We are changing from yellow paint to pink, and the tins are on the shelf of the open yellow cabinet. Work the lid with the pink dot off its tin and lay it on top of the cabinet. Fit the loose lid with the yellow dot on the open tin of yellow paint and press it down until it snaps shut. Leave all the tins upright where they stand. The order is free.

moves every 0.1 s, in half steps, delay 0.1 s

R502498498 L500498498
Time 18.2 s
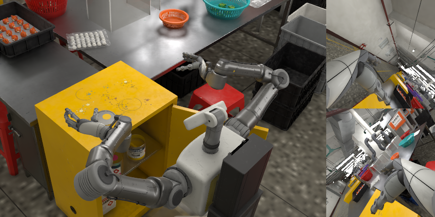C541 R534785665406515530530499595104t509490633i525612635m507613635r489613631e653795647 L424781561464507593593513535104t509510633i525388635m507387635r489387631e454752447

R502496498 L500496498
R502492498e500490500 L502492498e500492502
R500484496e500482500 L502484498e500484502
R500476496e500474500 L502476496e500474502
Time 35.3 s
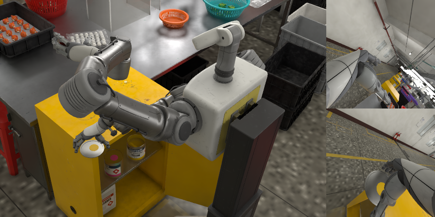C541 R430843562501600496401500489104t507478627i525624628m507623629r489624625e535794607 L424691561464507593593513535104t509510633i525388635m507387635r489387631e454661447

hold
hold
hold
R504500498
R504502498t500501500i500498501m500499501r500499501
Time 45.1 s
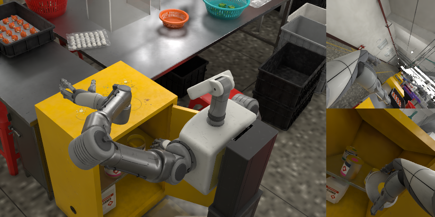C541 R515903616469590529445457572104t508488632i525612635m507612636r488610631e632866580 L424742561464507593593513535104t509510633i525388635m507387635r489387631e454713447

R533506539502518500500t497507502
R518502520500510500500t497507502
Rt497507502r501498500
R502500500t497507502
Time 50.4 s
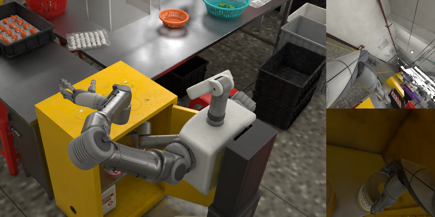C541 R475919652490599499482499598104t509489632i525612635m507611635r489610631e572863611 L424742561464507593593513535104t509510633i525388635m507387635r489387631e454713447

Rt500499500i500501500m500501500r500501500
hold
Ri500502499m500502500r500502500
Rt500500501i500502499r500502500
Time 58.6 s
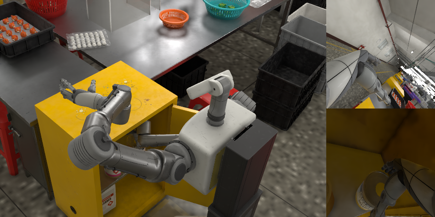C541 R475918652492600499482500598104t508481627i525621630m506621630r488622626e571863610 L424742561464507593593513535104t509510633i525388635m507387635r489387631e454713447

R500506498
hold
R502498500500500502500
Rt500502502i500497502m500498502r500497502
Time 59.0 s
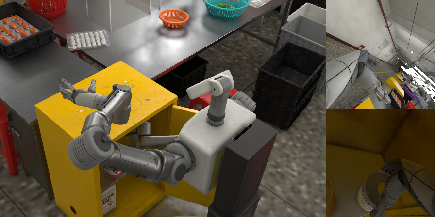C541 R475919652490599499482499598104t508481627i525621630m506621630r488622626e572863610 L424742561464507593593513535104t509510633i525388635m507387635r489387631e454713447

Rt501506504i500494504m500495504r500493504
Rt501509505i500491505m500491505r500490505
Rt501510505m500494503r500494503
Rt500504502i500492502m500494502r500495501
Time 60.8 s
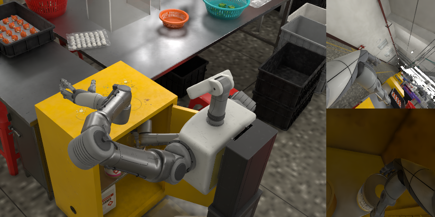C541 R475914652489599499482499598104t508484629i525604636m506607636r488606632e573863611 L424742561464507593593513535104t509510633i525388635m507387635r489387631e454713447

Rt500498499i500505499m500502499r500504500
Rt500501501m500502500r500502500
Rt500505504
Rt501509505
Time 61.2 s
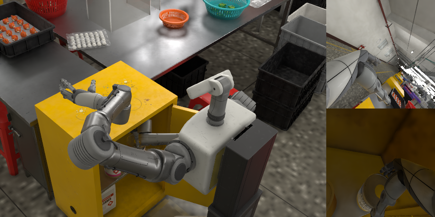C541 R475914652489599499482499598104t508486631i525609635m506609635r488609631e573863611 L424742561464507593593513535104t509510633i525388635m507387635r489387631e454713447

Rt500502500i500498501m500499500
Rt500499499i500500501m501500500
Rt500502501m500501500 Li500499500
Rt500503501i500499500m500499500 Lt499505498i500493497m500496498r500499500
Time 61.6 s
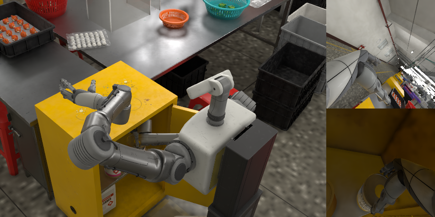C541 R475914652489599499482499598104t509489632i525609636m507609635r488609631e573863611 L424742561464507593593513535104t509510633i525387635m507387635r489387631e454713447

Rt500506502i500496500 Lt498515493i500482490m500489494r500492496
Rt500504501 Lt497523488i500475483m500481488r500481488
Rt500505502 Lt498523485i500475480m500475481r500475481
Rt500505501 Lt499515488i500485484m500483485
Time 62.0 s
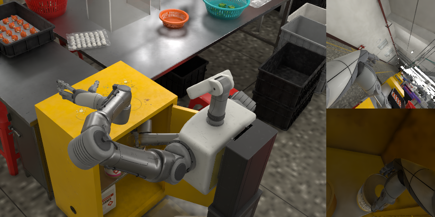C541 R475914652489599499482499598096t509494634i525605636m507608635r488609631e573863611 L424742561464507593593513535104t506532623i525365621m507369624r489370621e454713447

Rt500504501 Li500492490r500491491
Rt499502500 Lt500503496m500495495r500494494
Rt499500500 Lr500496496
R500496496500498502500t499495499i500504500m500501500 L506500496498502500500t500501499
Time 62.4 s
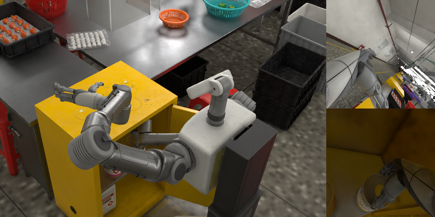C541 R475914652489599499482499598092t510498635i525605636m507608635r488609631e573863611 L424742561464507593593513535104t506538615i525358612m507358613r489358610e454713447

R498492484502496510500 L508512486494508496500
R498492482502496512500 L510516482494510496500
R500494488
L504500496498502500500
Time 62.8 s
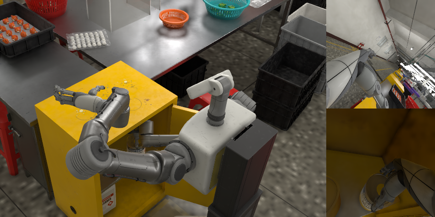C541 R474913649484599499480497598100t509493634i525609636m507609635r488609631e575864610 L425745558468510594595512530104t506539615i525357612m507357612r488357608e453718441

hold
hold
hold
R498492484502496510500t500498499i500502499m500503500r500503500 L508510486494508498500
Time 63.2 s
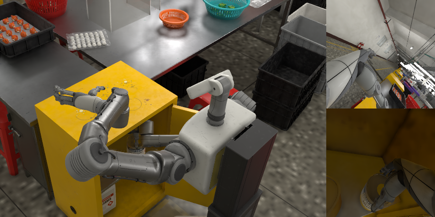C541 R474913649483599499480497598100t509493634i525609636m507609635r488609631e575864610 L425745559469511594595512530104t506539615i525357612m507357612r489357608e453719440

R495488470502494520500t499494498i500506498m500507499r500506499 L513526472488516494500
R493484454503492528500t499492496i500508496m500508497r500508497 L519538458484522490500
R489482446505488534500t499494497m500506498 L523548452482528488500
R487484444505488538500 L525552453480532488500
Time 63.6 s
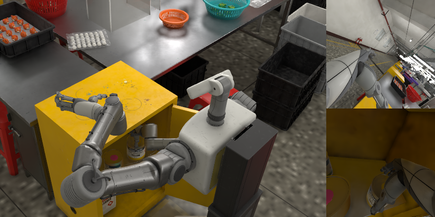C541 R472910641466594500475491596104t508486631i525616633m507616633r488617629e583867605 L429753551483523596599508515104t506539615i525357612m507357612r489357608e447746424

R487484446503488538500 L523552454478534488500e505682436
R487484446503488538500 L525552455478534488500
R491484444503486538500e541510469 L527550453478532488500
R503482442505482536500e549508471 L525550453480532488500
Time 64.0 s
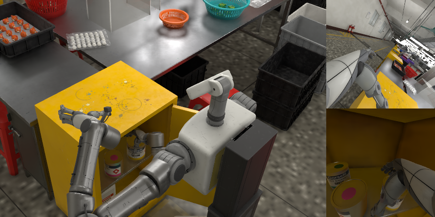C541 R468906629443582499470481594104t508485630i525617632m507617633r488618628e592870598 L434765542508537592600499492104t506539615i525357612m507357612r489357608e451777413

R519482442505478534500e561506475 L523552452480532486500
R541482445507474528500e578502482 L523556452478532486500
R559480447507468524500e592494490 L525558455478532488500
R571478449508466520500e596490486 L531572461480532490500
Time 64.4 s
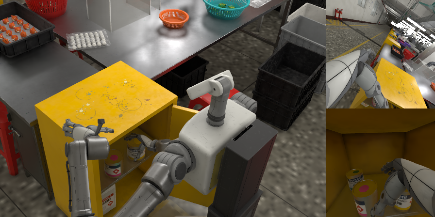C541 R476901616428568489457468584104t508485630i525617632m507617633r488618628e607870594 L441779530534549580594486468104t506539615i525357612m507357612r489357608e460791407

R573478450510464520500e591490464 L537586469482532490500
R569478447510464520500 L540596483488526494500
R569482447510464518500 L540602497494518498500
R567486453510466516500 L542604511498510500500
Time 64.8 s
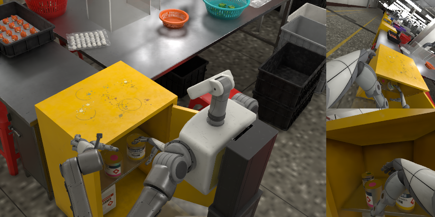C541 R488896606424561477444457571104t508485630i525617632m507617633r488618628e623869579 L448797527548552570587480455104t506539615i525357612m507357612r489357608e468804405

R565494461514468514500 L542604521504506502500
R550504477520468512500 L541602533508500506500
R534518495524472509500e508498502 L539600541510496508500
R518530512530476505500e497504530 L539598543512494508500
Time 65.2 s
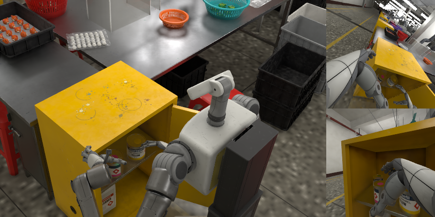C541 R499898600426560469434442547104t508485630i525617632m507617633r488618628e625869564 L457821534547549573587486453104t506539615i525357612m507357612r489357608e478820407

R506538522532480503500 L539596543514494508500
R501544526534480501500 L539598543514494508500
R499544526532482499500 L539600541512492508500
R499536524526486499500 L539600541512492508500
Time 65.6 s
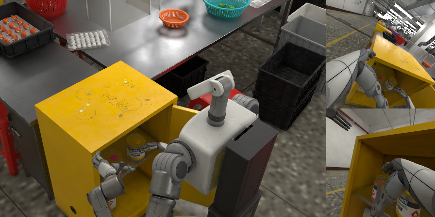C541 R499906605429565473429434526104t508485630i525617632m507617633r488618628e621870571 L464839543542544579589495455104t506539615i525357612m507357612r489357608e494837413

R500524518520490498500 L539600543514494508500
R502512510 L539600543514494508500
L537600541512494508500
L537600541512494508500
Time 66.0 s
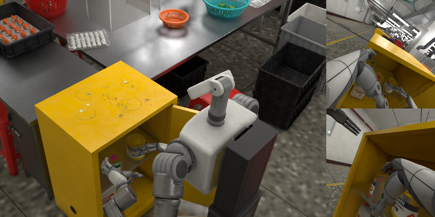C541 R499910608431568476428433516104t508485630i525617632m507617633r488618628e619871574 L472860552536538585591504459104t506539615i525357612m507357612r489357608e505846418

L537600541514494508500
L535602541514494508500
L535598539512494508500
L531578533510496506500
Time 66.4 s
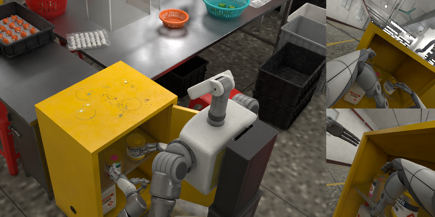C541 R499910607431568476428433516104t508485630i525617632m507617633r488618628e619871574 L479881561530532590592514464104t506539615i525357612m507357612r489357608e495849425

L524554522506498504500
L512528512502498502500
hold
L502498498
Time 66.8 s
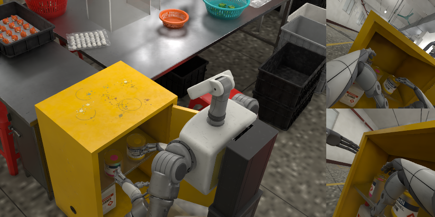C541 R499910608431568476428433517104t508485630i525617632m507617633r488618628e619870574 L482888564528529591593517466104t506539615i525357612m507357612r489357608e494853430

hold
hold
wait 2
L502496500
hold
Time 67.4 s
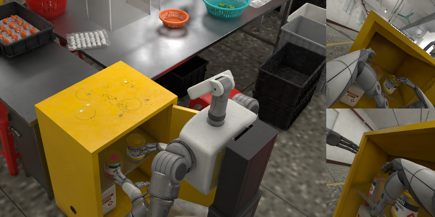C541 R499910608431568476428433517104t508485630i525617632m507617633r488618628e619871574 L482888564528530591593517466104t506539615i525357612m507357612r489357608e494853429

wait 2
Rt500504501i500502499m500501500
Rt503525507i501511495m500509499r500503500
Rt510562505i502525486m499520496r498514495
Rt516591489i503527482m499535487r496520492
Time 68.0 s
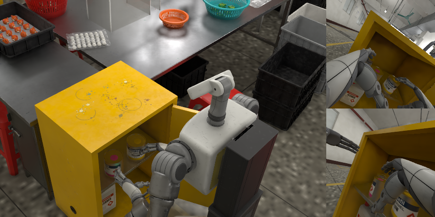C541 R499910607431568476428433517094t514523638i526635623m506632631r487626626e619871574 L482888564528530591593517466104t506539615i525357612m507357612r489357608e494853429

Rt519596465i503525479m498537480r494529483
Ri502514486m499524485r495521486
Ri501509491m499510491
Rt502509491i500502498m500501499
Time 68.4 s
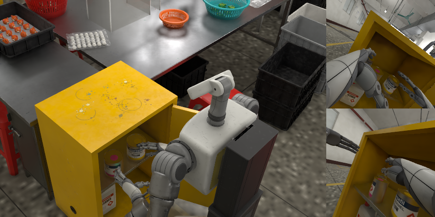C541 R499910608431568476428433517039t530603603i529655605m505662614r482651611e619871574 L482888564528530591593517466104t506539615i525357612m507357612r489357608e494853429

Rt500499499i501492508m500474517r500490508
Rt499494501i502482516m500413516r503445520
Rt498486500i503476519m501385474r506398494
Rt498485499i501474517m501411442r507404450
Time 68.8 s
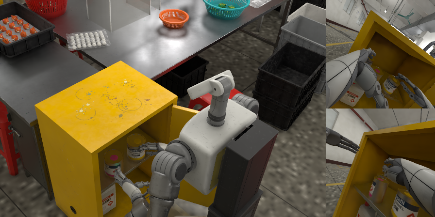C541 R499910607431568476428433517000t529598603i531638620m505578630r489595630e619871574 L482888564528530591593517466104t506539615i525357612m507357612r489357608e494853429

Rt498489500m501464444r500445434
Rt499493501i500490505r500488455
Rt499497501i500495502r502500488
Rt499497502r501500496
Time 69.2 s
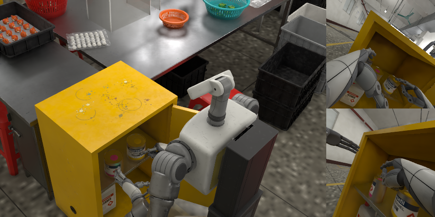C541 R499910608431568476428433517000t527587602i531620631m506543576r489541565e619871574 L482888564528530591593517466104t506539615i525357612m507357612r489357608e494853429

R500504498t500498501 L502502500
R500516498t500498500m500500497e498516498 L502516500e498516500
R502532500e500534498 L500532500e498534500
R502546500t500499500e500546500 L500548498e496544500
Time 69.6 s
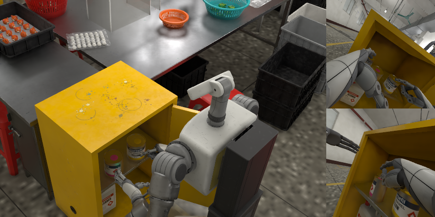C541 R499915607431568476428433517000t527586601i531618631m505542575r490540563e619874574 L482893564528530591593517466104t506539615i525357612m507357612r489357608e494856430

R502552500m500500497e496546498 L502554498e494546502
R500548500e496546498 L502550500e498544502
R500542500e500544500 L502542500e500544500
R502540500m501500497e502542502 L502538500e502542498
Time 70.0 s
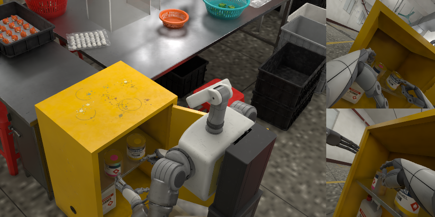C541 R499924607431568476428433517000t527586602i531618631m505543573r490540563e618883574 L482902564528529591593517466104t506539615i525357612m507357612r489357608e493866430

R502532500e506542502 L502532498e504542496
R502518500e506530502 L502516498e506530496
Le504512498
Rm500500497 L502498500
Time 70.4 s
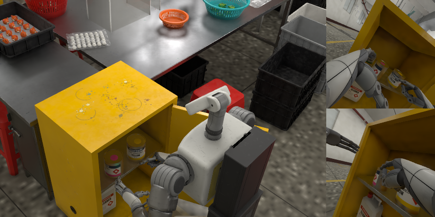C541 R499928608431568476428433516000t527586602i531618631m506543572r490540563e619889574 L482906564528530591593517466104t506539615i525357612m507357612r489357608e494872429

hold
hold
R494502504504504502500m500500498 L484508520502498496500t500499500i500501501m500501501r500501501
R488508510506508506500e484504490 L467520541506496494500t500496503i500505505m500505505r500505505
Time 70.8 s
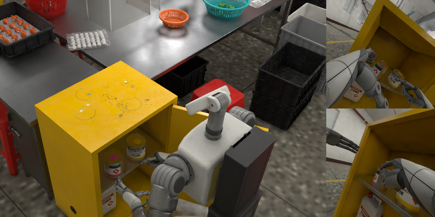C541 R498929608430568477428432517000t527585602i531618631m506543571r490540563e618889573 L481907565528529592593516467104t506539615i525358612m507357612r489357609e493872431

R482514518508512508500e472506483 L449530563508492492500t501493506i500508508m500508508r500508508
R476518523512514510500e457508471 L440536573508490490500t501492509i500510510m500511510r500511510
R473518525514518512500 L434538579508488488500t501488508i500511509m500511509r500511509
R471520525514518512500 L434540579506488488500t501494504i500507505m500506504r500506505
